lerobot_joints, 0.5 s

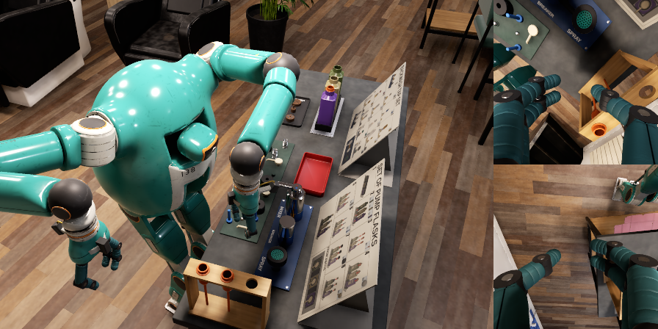R joints 99 121 -78 125 -67 93 102, 270 -435 1091, 0 0 -100, -26 97 0, 36, tips 0 -27 145, 12 26 147, -12 26 147. L joints 121 17 -91 72 -60 82 40, 410 -117 1044, -5 3 -100, 82 -56 -6, 37, tips 0 28 146, 12 -26 147, -12 -26 147. Torso joints 484. Base. Camera 807 -639 1866, -44 58 -69, 80 60 0
{"right_j1.pos": 98.8, "right_j2.pos": 120.7, "right_j3.pos": -78.3, "right_j4.pos": 125.5, "right_j5.pos": -67.3, "right_j6.pos": 93.5, "right_j7.pos": 101.6, "right_grip.pos": 29, "right_thumb_x.pos": 0.0, "right_thumb_y.pos": -27.5, "right_thumb_z.pos": 145.5, "right_index_x.pos": 11.5, "right_index_y.pos": 25.7, "right_index_z.pos": 146.5, "right_middle_x.pos": -11.5, "right_middle_y.pos": 25.9, "right_middle_z.pos": 146.7, "left_j1.pos": 121.1, "left_j2.pos": 17.0, "left_j3.pos": -91.0, "left_j4.pos": 71.6, "left_j5.pos": -60.2, "left_j6.pos": 82.3, "left_j7.pos": 40.4, "left_grip.pos": 30, "left_thumb_x.pos": 0.0, "left_thumb_y.pos": 27.8, "left_thumb_z.pos": 145.7, "left_index_x.pos": 11.5, "left_index_y.pos": -26.5, "left_index_z.pos": 146.8, "left_middle_x.pos": -11.5, "left_middle_y.pos": -26.5, "left_middle_z.pos": 146.8, "t1.pos": 483.9, "forward.pos": 0.0, "left.pos": 0.0, "turn_left.pos": 0.0}

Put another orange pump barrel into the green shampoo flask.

{"right_j1.pos": 98.8, "right_j2.pos": 120.7, "right_j3.pos": -78.2, "right_j4.pos": 125.6, "right_j5.pos": -67.3, "right_j6.pos": 93.6, "right_j7.pos": 101.8, "right_grip.pos": 28, "right_thumb_x.pos": 0.0, "right_thumb_y.pos": -27.3, "right_thumb_z.pos": 145.5, "right_index_x.pos": 11.5, "right_index_y.pos": 25.8, "right_index_z.pos": 146.5, "right_middle_x.pos": -11.5, "right_middle_y.pos": 26.1, "right_middle_z.pos": 146.6, "left_j1.pos": 121.1, "left_j2.pos": 17.5, "left_j3.pos": -90.9, "left_j4.pos": 72.6, "left_j5.pos": -60.5, "left_j6.pos": 81.6, "left_j7.pos": 40.8, "left_grip.pos": 30, "left_thumb_x.pos": 0.0, "left_thumb_y.pos": 27.8, "left_thumb_z.pos": 146.0, "left_index_x.pos": 11.5, "left_index_y.pos": -26.9, "left_index_z.pos": 146.9, "left_middle_x.pos": -11.5, "left_middle_y.pos": -26.9, "left_middle_z.pos": 146.9, "t1.pos": 483.9, "forward.pos": -4.7, "left.pos": -46.6, "turn_left.pos": -7.4}
